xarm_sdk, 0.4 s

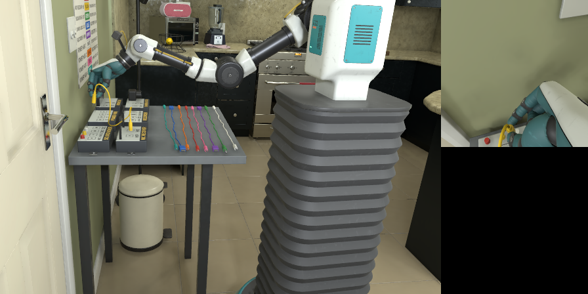R 724 -248 1027, 30 53 -79, 81 -58 -8, 0, tips 8 36 124, 16 56 125, 7 45 63, -10 43 56, -22 42 51. Base. Camera 611 1113 1338, -22 -91 -34, -98 21 6
arm.set_servo_cartesian([724.3, -247.8, 1027.1, -174.4, -37.3, 51.3])
arm.set_gripper_position(0)
arm.move_thumb(8.2, 35.7, 123.6)
arm.move_index(16.1, 56.2, 125.1)
arm.move_middle(6.7, 45.3, 62.8)
arm.move_ring(-10.5, 42.8, 55.8)
arm.move_little(-21.9, 41.5, 51.0)
base.move(0.0, 0.0, 0.0)

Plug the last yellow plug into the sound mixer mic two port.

arm.set_servo_cartesian([725.4, -247.0, 1026.8, -174.4, -37.2, 51.3])
arm.move_thumb(11.5, 44.8, 120.8)
arm.move_index(17.6, 47.0, 121.9)
arm.move_middle(6.7, 44.8, 63.4)
arm.move_ring(-10.3, 43.0, 55.8)
arm.move_little(-21.0, 41.7, 51.9)
base.move(0.0, -0.6, 5.2)
